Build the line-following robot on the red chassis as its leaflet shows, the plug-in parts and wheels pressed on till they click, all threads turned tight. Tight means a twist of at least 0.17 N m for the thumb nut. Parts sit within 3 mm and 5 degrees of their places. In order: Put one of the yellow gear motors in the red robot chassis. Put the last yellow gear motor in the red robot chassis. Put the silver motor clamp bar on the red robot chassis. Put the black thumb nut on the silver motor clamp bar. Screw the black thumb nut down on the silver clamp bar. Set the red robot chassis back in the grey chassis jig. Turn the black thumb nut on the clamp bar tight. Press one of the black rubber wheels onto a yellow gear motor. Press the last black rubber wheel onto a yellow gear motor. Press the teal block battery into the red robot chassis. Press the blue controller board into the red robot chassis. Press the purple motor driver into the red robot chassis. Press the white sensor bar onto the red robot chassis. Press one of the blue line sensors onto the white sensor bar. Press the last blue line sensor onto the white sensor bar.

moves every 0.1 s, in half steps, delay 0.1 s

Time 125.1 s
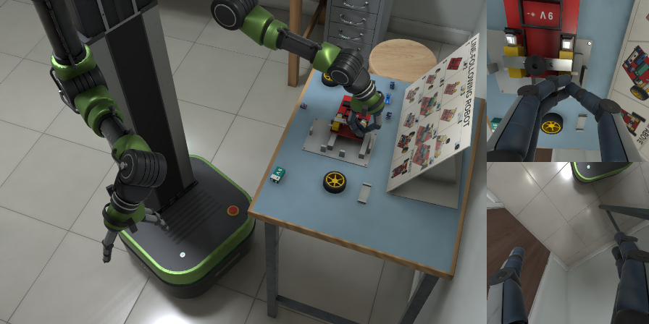C553 R425771396500600500582500558126t500425646i512574647m488574647e392723478 L573797496501600500593499463000t500505643i512496646m488497646e484722547

L499498502500476500500t500516502i500484501m500483501
L499498502502448501500
L497498501500416500500
L497498501500390500500t500501500
L499498502501376498500
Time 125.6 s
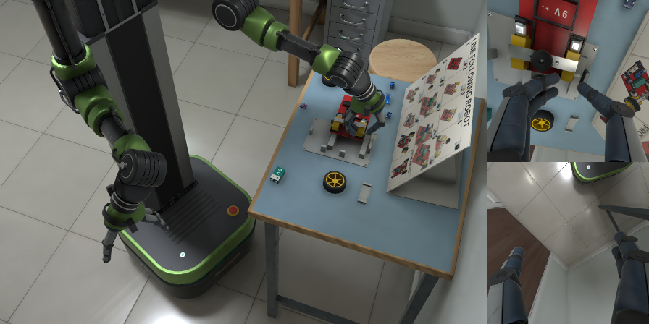C553 R425771396500600500582500558126t500425646i512574647m488574647e392723478 L573797497499600500599501488027t500523646i512479647m488479647e485722545

L502496501501368498500t500499500m500501500
L502496501501364498500m500501500
L502496501503364499500
L501496503502364501500
L498498504502364501500
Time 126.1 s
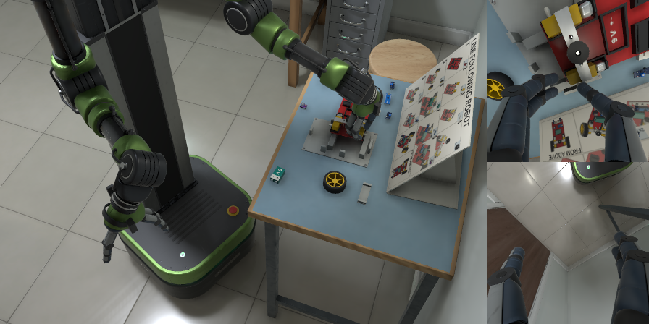C553 R425771396500600500582500558126t500425646i512574647m488574647e392723478 L573797496500600499569501573027t500523646i512478647m488479647e495719536

L498498504501364503500
L496496503501364503500
L496496503501364503500
L496496503501376503500
L496496503501394503500
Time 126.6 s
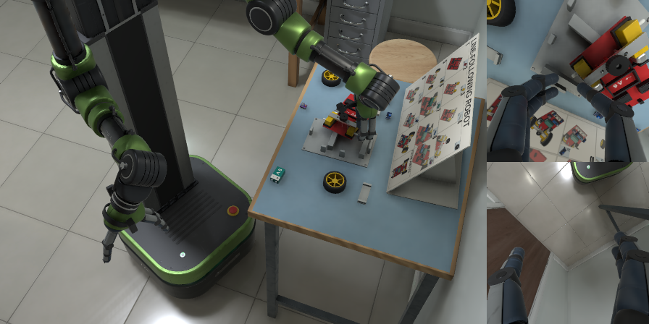C553 R425771396500600500582500558126t500425646i512574647m488574647e392723478 L573797497501600499478501598027t500522646i512478647m488479647e510711527

L498496504501426503500
hold
hold
hold
hold
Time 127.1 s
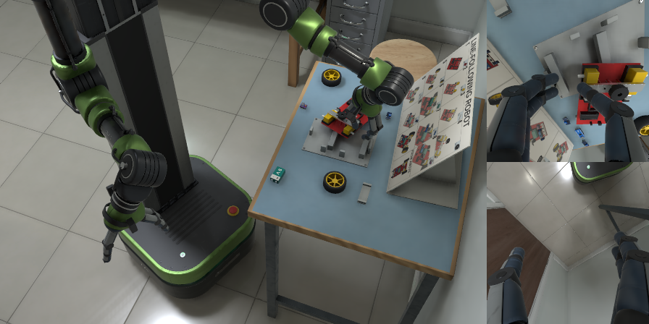C553 R425771396500600500582500558126t500425646i512574647m488574647e392723478 L572797497500600500434500575027t500522646i512478647m488479647e516707526

L498498499500504500500t500498500i500502500m500502500
L498498499500510500500t500495500i500506500m500505500
L497498501498528499500t500495500m500505500
L499498502498548499500t500495500i500506500m500506500
L499498502500570500500t500495500i500506500m500506500
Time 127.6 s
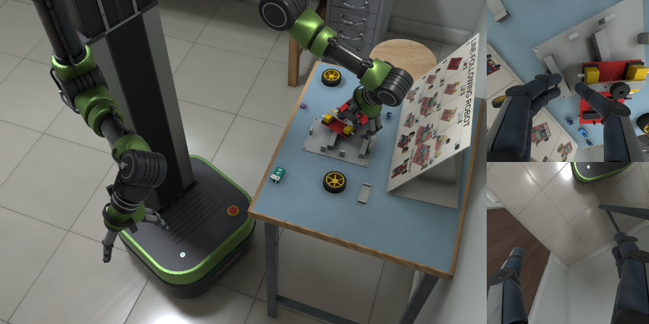C553 R425771396500600500582500558126t500425646i512574647m488574647e392723478 L572797497500600500440500580018t500518646i512483647m488483647e516707526

L499498502501586498500t500495500i500506500m500506500
L497500501501594498500t500495500i500506500m500506500
L499500502501596498500t500495500i500506500m500506500
L499498502501598498500t500495500i500506500m500506500
L499498502501598498500t500495500i500505500m500505500
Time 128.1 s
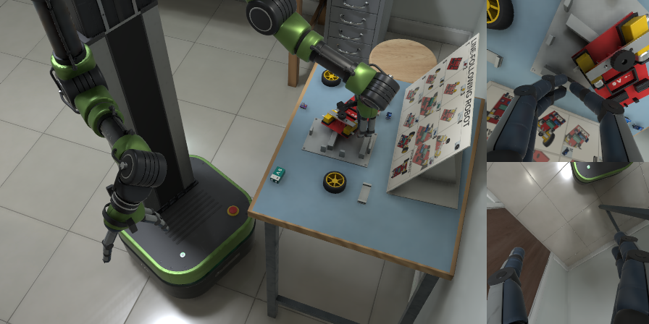C553 R425771396500600500582500558126t500425646i512574647m488574647e392723478 L573797497500600499499501600002t500510646i512492647m488491647e508712528

L499498502501598498500t500496499i500503499m500503499
L499500502501598498500t500488495i500510496m500510496
L499500502501598498500t500480489i500517492m500516492
L499500502501598498500t500479488i500518491m500517491
L497498501501598498500t500489494i500510495m500510495
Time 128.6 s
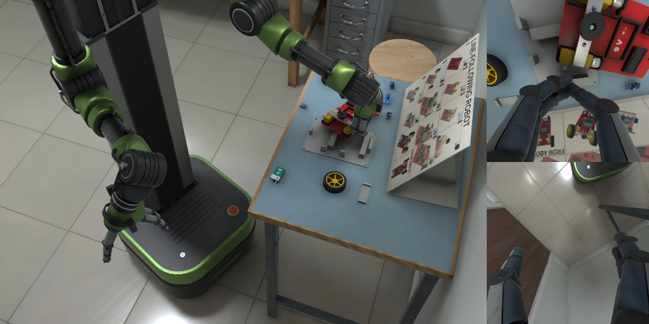C553 R425771396500600500582500558126t500425646i512574647m488574647e392723478 L573797496500600500564501577000t500503644i512498646m488498646e497718534

L499498502501598498500t500496498i500504498m500504498
L499498502498598499500t500501500i500499500m500500501
L499498502498598499500t500501500m500499500
L499500502498598499500
L499500502499596497500
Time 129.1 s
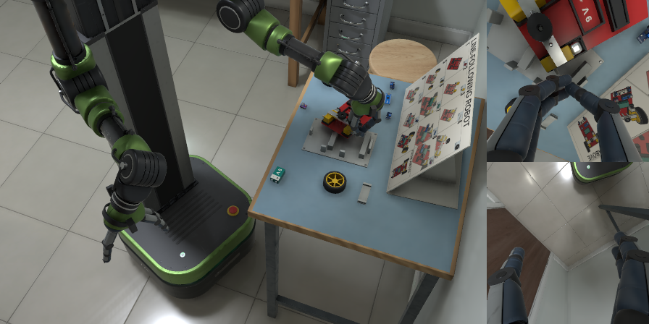C553 R425771396500600500582500558126t500425646i512574647m488574647e392723478 L573797496499600500599501516000t500505644i512497646m488497646e488721542

L499498502499586497500m500501500
L501498503499570497500
L502498501499546497500
hold
hold
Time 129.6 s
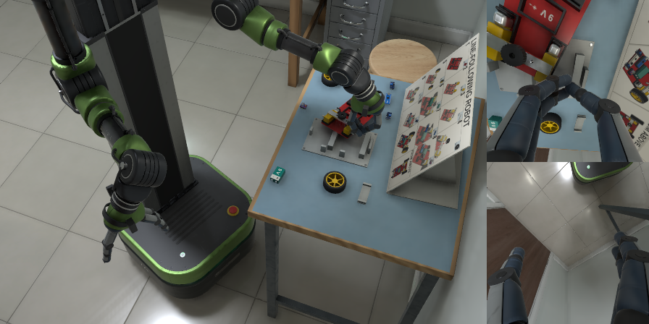C553 R425771396500600500582500558126t500425646i512574647m488574647e392723478 L573797496500600500594500465000t500505644i512497646m488497646e484722546

hold
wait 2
Lt500501500i500499500m500499500
L497498501500496500500t500508501i500492501m500492501
L497498501500488500500t500516502i500484501m500484501
L497498501500476500500t500517501i500483500m500483500
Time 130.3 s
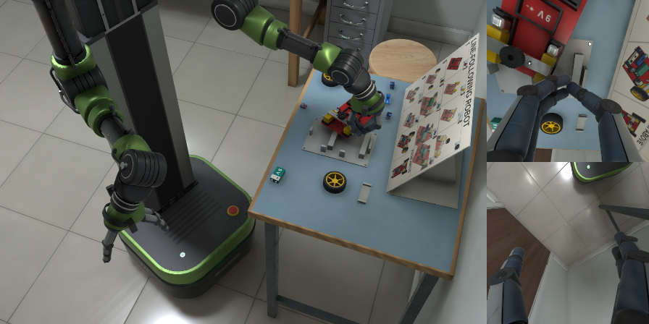C553 R425771396500600500582500558126t500425646i512574647m488574647e392723478 L573797496500600500593500464000t500509645i512493646m488493647e484722547

L498498504500448500500
L499498502499418502500t500505500
L499498502500394500500t500501500i500498500m500498500
L502498501500378500500
L502496501501372498500
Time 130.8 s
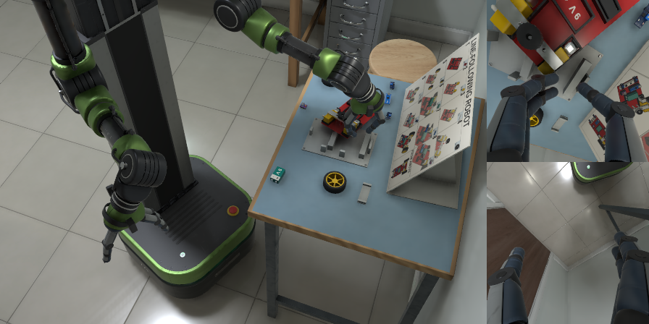C553 R425771396500600500582500558126t500425646i512574647m488574647e392723478 L572797497499600500599501512027t500523645i512479646m488479646e486722544

L502496501501368498500
L499496502501366498500
L499496502503366499500
L498496504502366501500
L498496504501368503500
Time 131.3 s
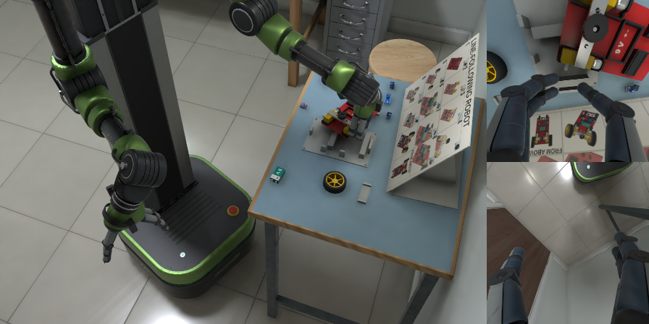C553 R425771396500600500582500558126t500425646i512574647m488574647e392723478 L573797497501600499548501588027t500523645i512479646m488479647e497718534

L498498504501368503500
L497498501501368503500
L497496501501378503500
L496496503501396503500
L496496503501428503500
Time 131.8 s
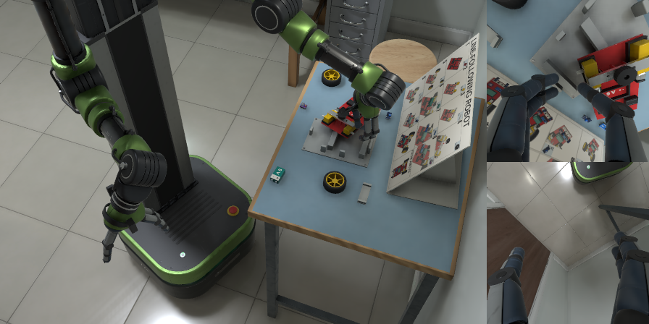C553 R425771396500600500582500558126t500425646i512574647m488574647e392723478 L573797496501600500458501591027t500523645i512479646m488479647e512710526

hold
L497496501499484502500
hold
hold
hold
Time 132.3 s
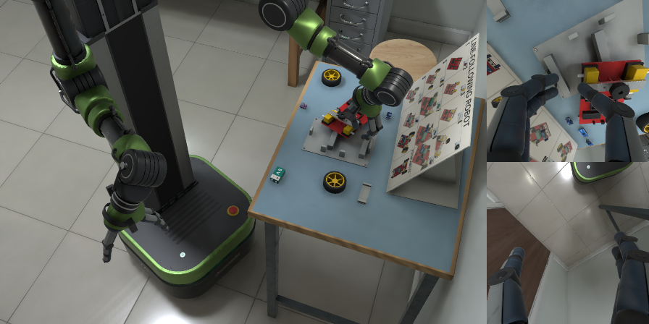C553 R425771396500600500582500558126t500425646i512574647m488574647e392723478 L572797497500600500438500578027t500523645i512479646m488479647e516707526

L499500502500504500500t500495500i500504500m500505500
L499500502500510500500
L499498502500528500500t500495500i500504500m500505500
L499498502500548500500t500495500i500504500m500505500
L497498501500570500500t500495500i500504500m500505500
L497500501500584500500t500495500i500504500m500505500
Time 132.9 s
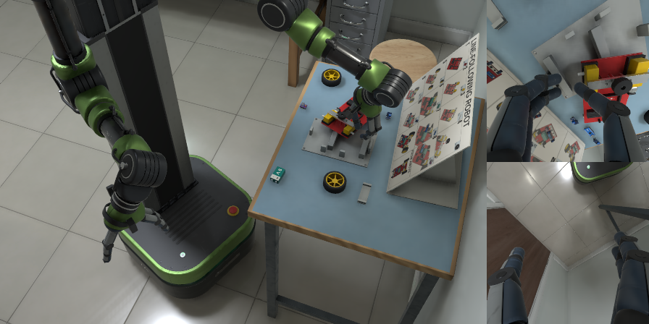C553 R425771396500600500582500558126t500425646i512574647m488574647e392723478 L573797497500600500449500586016t500517645i512483646m488484647e515708526

L497498501501592498500t500495500i500504500m500505500
L499498502499594497500t500495500i500504500m500505500
L499498502501596498500t500495500i500504500m500505500
L498500504501596498500t500495500i500504500m500505500
L499500502501596498500t500496500i500504500m500505500
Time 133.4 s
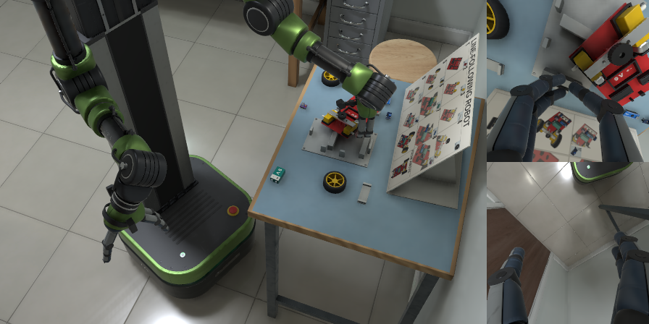C553 R425771396500600500582500558126t500425646i512574647m488574647e392723478 L573797497500600499510501599002t500509645i512489646m488491647e505713529

L497500501501596498500i500504500
L499498502500596500500i500505500
L499498502501596498500t500496498i500502499m500503498
L499498502499596497500t500488495i500507497m500509496
L499500502499596497500t500481489i500512493m500515492
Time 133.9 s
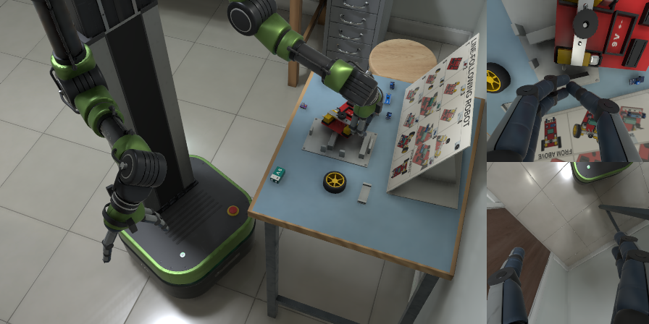C553 R425771396500600500582500558126t500425646i512574647m488574647e392723478 L573797496499600500572501570000t500506645i512494646m488496647e495719536

L499500502498596499500t500486492i500510495m500512494
L499498502499596497500t500495498i500503499m500506498
L499498502499594497500t500501501i500499501m500501500
L499498502499592497500i500499501
L499498502499582497500t500501500i500499500m500501499
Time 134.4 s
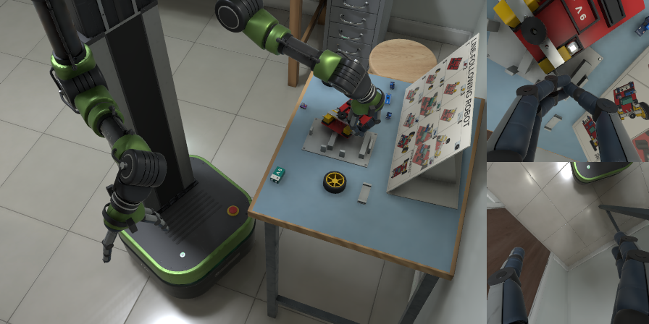C553 R425771396500600500582500558126t500425646i512574647m488574647e392723478 L573797496499600500600501507000t500503644i512495646m488496647e486722544

L502498501499568497500
L500498500499544497500
L499500502500524500500t500499499i500501500
hold
hold
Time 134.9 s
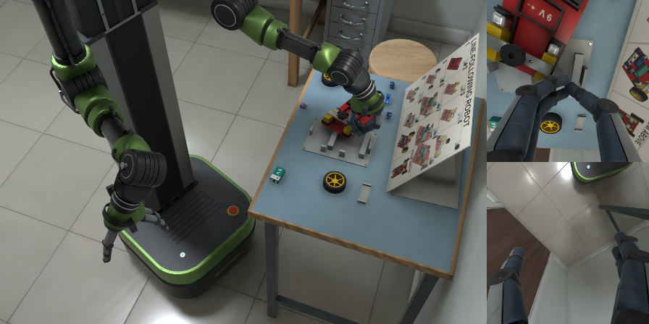C553 R425771396500600500582500558126t500425646i512574647m488574647e392723478 L573797496500600500593499464000t500504644i512494646m488496646e484722547

L499498502
hold
Lt500501500i500499500m500500499
L499498502500498500500t500508501i500493501m500493501
L499498502500492500500t500516501i500486501m500485501
L497500501500484500500t500518501i500485501m500483501
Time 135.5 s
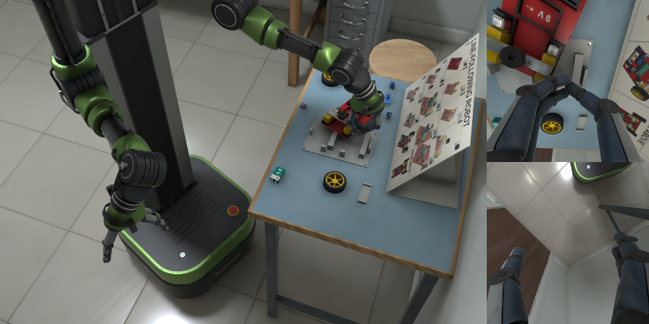C553 R425771396500600500582500558126t500425646i512574647m488574647e392723478 L573797496500600500593500463000t500506644i512493646m488495646e484722547

L497500501500464500500t500512500
L497500501500434500500t500505500i500495500m500494500
L499498502500406500500
L499496502500386500500
L502496501501376498500
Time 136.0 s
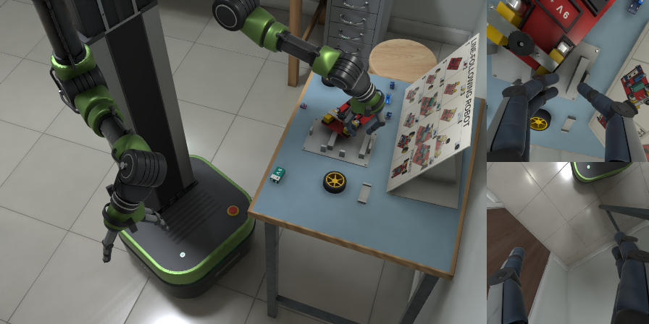C553 R425771396500600500582500558126t500425646i512574647m488574647e392723478 L572797497499600500600501495027t500522645i512479647m488479647e486722545

L502496501501372498500
L502496501501370498500
L499496502501368498500
L499496502502368501500
L498496504502368501500
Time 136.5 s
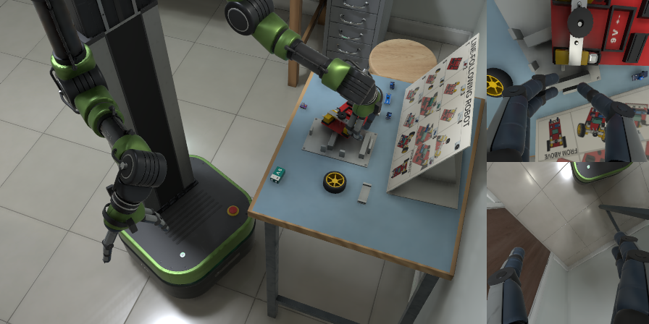C553 R425771396500600500582500558126t500425646i512574647m488574647e392723478 L573797497500600499565501576027t500522645i512479647m488478647e495718536

L498496504501374503500
L496496503501390503500
L497496501501414503500
L497496501501446503500
hold
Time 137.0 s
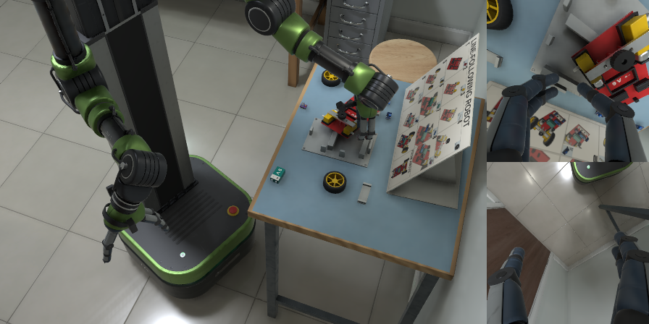C553 R425771396500600500582500558126t500425646i512574647m488574647e392723478 L573797497501600499487501599027t500522645i512479647m488478647e508712528

hold
hold
hold
L499500502500504500500t500496501i500506500m500506500
L499500502500510500500t500496501
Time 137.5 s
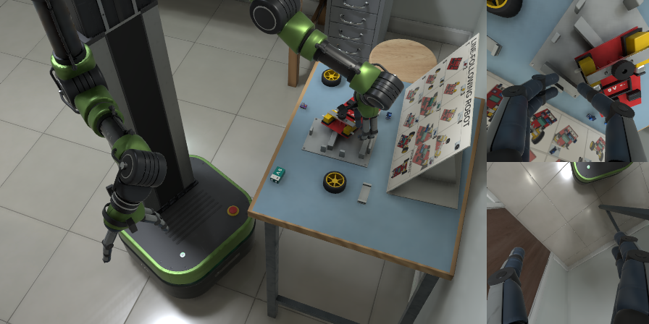C553 R425771396500600500582500558126t500425646i512574647m488574647e392723478 L572797497500600500475500597027t500522645i512479647m488479647e511710527

L499500502500528500500t500495500i500506500m500506500
L499498502500548500500t500494500i500506500m500506500
L497498501500572500500t500494500i500506500m500506500
L497498501498588499500t500494500i500506500m500506500
L499498502499598497500t500494500i500506500m500506500
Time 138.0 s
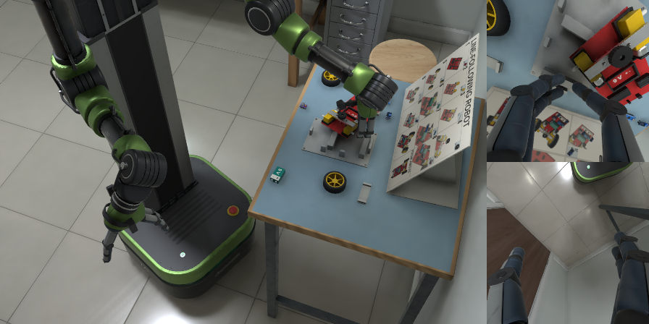C553 R425771396500600500582500558126t500425646i512574647m488574647e392723478 L573797497499600500505500600009t500514646i512488647m488488647e507712528

L499500502501602498500t500494499i500506499m500506499
L499500502501602498500t500494499i500505499m500506499
L499500502501602498500t500493497i500506498m500506498
L499498502499602497500t500486493i500512495m500511495
L499498502499604497500t500478487i500518491m500517491
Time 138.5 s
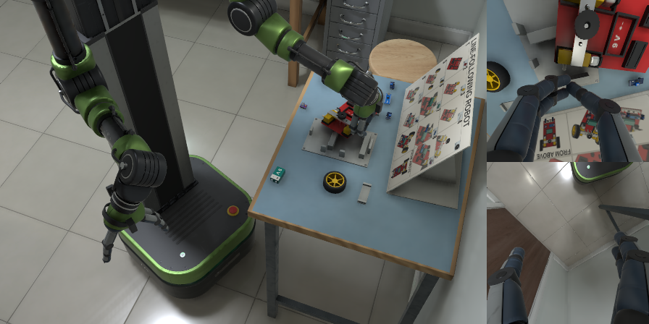C553 R425771396500600500582500558126t500425646i512574647m488574647e392723478 L573797497499600500571501571000t500505644i512496646m488496646e496718535

L499498502499604497500t500484491i500513493m500513493
L499500502499604497500t500492496i500507497m500507497
L499500502499602497500t500499500i500501500m500501500
L499500502499600497500t500503502i500499501m500498501
L500498500499588497500t500502500i500499500
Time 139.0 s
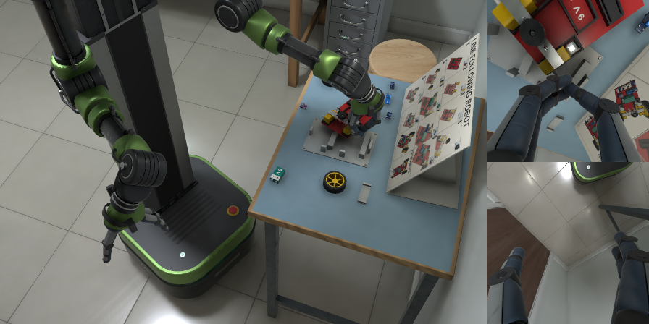C553 R425771396500600500582500558126t500425646i512574647m488574647e392723478 L573797496499600500600501503000t500504644i512497646m488497646e487722543

L502498501499574497500
L502498501499548497500m500501500
Lt500499500
L499498502i500501500
hold
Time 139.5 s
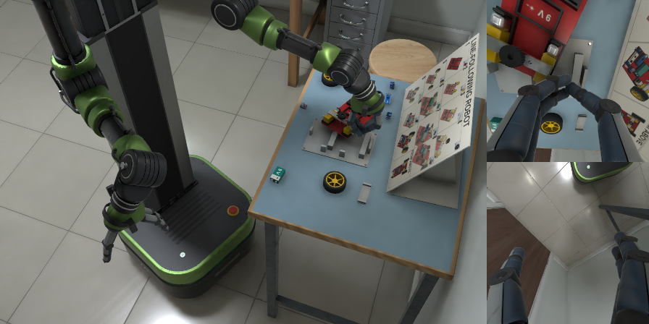C553 R425771396500600500582500558126t500425646i512574647m488574647e392723478 L573797496501600500593499463000t500505644i512496646m488496646e484722547

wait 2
Lt500501501i500499500m500499500
L499500502500496500500t500508501i500492500m500492500
L499498502500490500500t500515501i500484500m500485500
L497498501500476500500t500516501i500484501m500484501
L497498501499448502500
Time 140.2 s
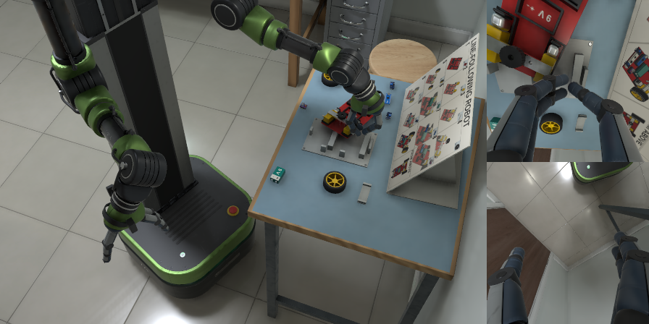C553 R425771396500600500582500558126t500425646i512574647m488574647e392723478 L573797496500600500594499465005t500512645i512490646m488490646e484722547

L497498501499420502500i500494500m500494500
L499498502500396500500
L501498503501380498500
L502496501501372498500
L502496501501370498500
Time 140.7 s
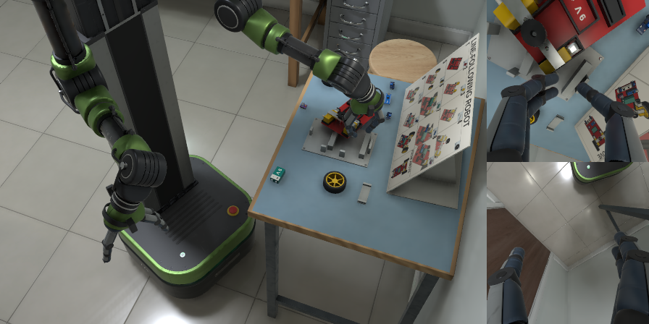C553 R425771396500600500582500558126t500425646i512574647m488574647e392723478 L572797497499600499598501520027t500522646i512479646m488479646e487721543

L502496501502370501500
L499496502502370501500
L499496502502368501500
L496496503502370501500
L498496504501380503500
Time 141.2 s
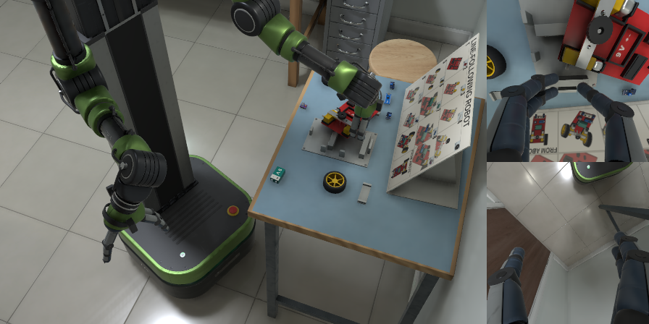C553 R425771396500600500582500558126t500425646i512574647m488574647e392723478 L573797497501600499541501591027t500522646i512478646m488479646e500716532

L496496503501398503500
L496496503501430503500
L496498503501462503500
hold
hold
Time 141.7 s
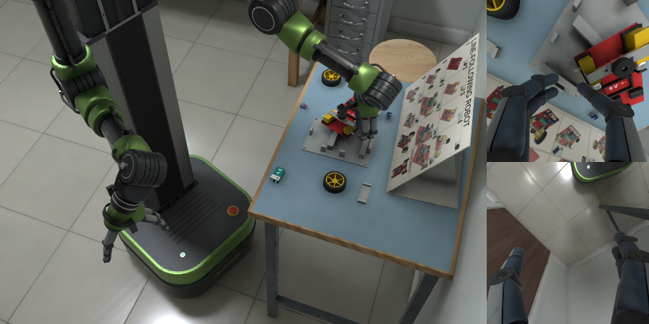C553 R425771396500600500582500558126t500425646i512574647m488574647e392723478 L572797497500600500477500597027t500522646i512478646m488479646e510711527

hold
L500498500500504500500t500498500i500501500m500501500
L500498500500510500500t500495500i500505500m500504500
L500498500500528500500t500495500
L499498502500548500500t500495500i500505500m500504500
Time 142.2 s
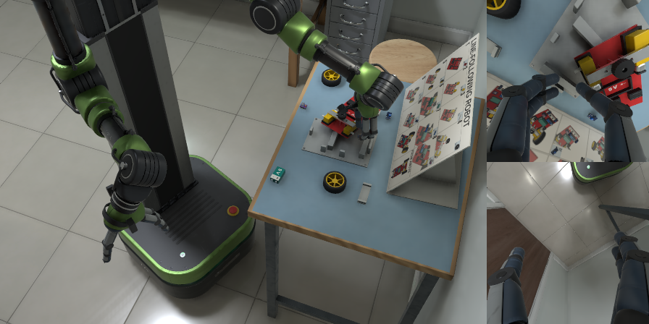C553 R425771396500600500582500558126t500425646i512574647m488574647e392723478 L573797497500600500479500598022t500519646i512481646m488480646e510710527

L497500501498572499500t500495500i500505500m500505500
L499500502498588499500t500495500i500505500
L499498502499598497500t500495500i500505500m500505500
L499498502501602498500t500495500i500505500m500505500
L499500502501602498500t500495500i500505500m500505500
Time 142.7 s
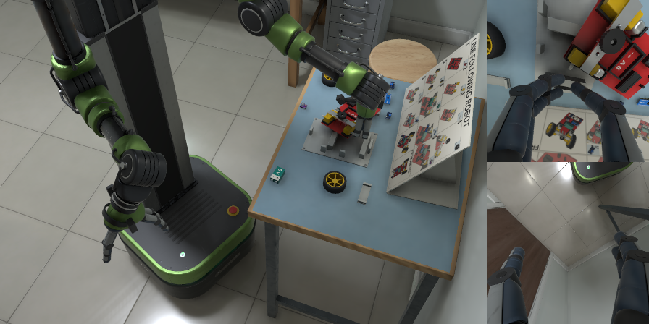C553 R425771396500600500582500558126t500425646i512574647m488574647e392723478 L573797497499600499534501594008t500512646i512488647m488487646e503715530

L499500502501602498500t500495500i500505500m500505500
L499500502501602498500t500495500i500505500m500505500
L499498502499604497500i500505500m500505500
L499498502499604497500t500497499i500502499m500502499
L499498502499602497500t500489494i500508496m500508496
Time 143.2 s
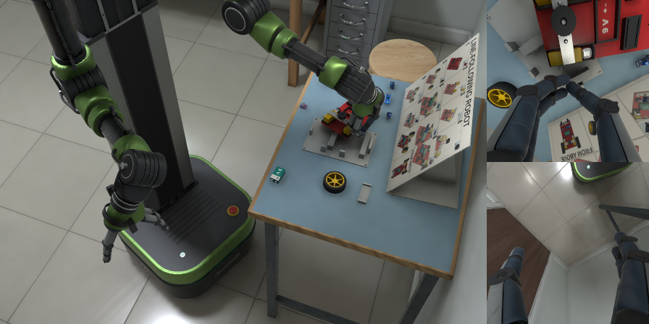C553 R425771396500600500582500558126t500425646i512574647m488574647e392723478 L573797496499600500589501546000t500506646i512494647m488494647e492720538

L497500501499602497500t500482489i500514493m500514493
L499500502499600497500t500479488i500517492m500516492
L499498502499590497500t500487493i500511495m500510495
L502498501499574497500t500494498i500505498m500504499
L502498501499548497500t500501501i500499500m500499501
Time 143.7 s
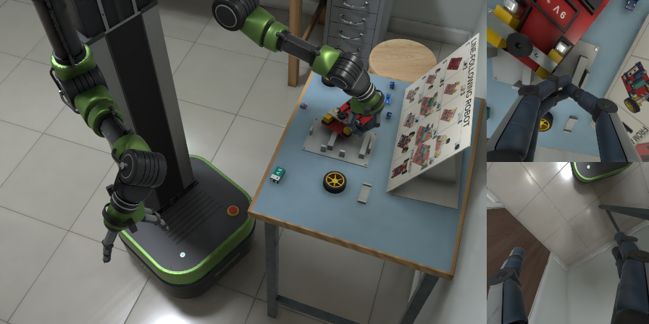C553 R425771396500600500582500558126t500425646i512574647m488574647e392723478 L573797496500600500598500478000t500501643i512497645m488497645e485722545

Lt500501500
Lt500501500m500499500
Li500501500
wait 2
Lt500501500i500499500m500499500
L497498501499496502500t500509501i500492501m500493501
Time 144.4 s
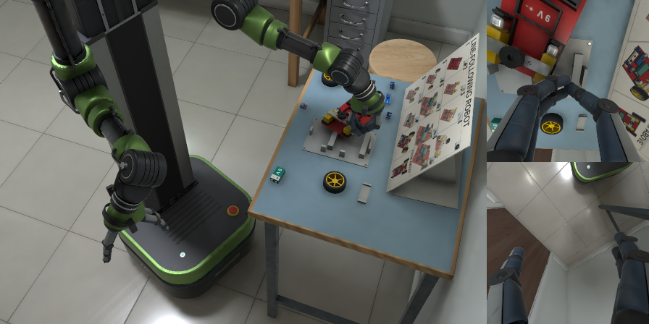C553 R425771396500600500582500558126t500425646i512574647m488574647e392723478 L573797496501600500593499463000t500503644i512495646m488495646e484722547

L497498501499488502500t500517501i500485501m500486501
L499498502500476500500t500518501i500484501m500485501
L498498504500448500500i500489500
L499498502500420500500t500505500i500495499m500495500
L499498502500396500500
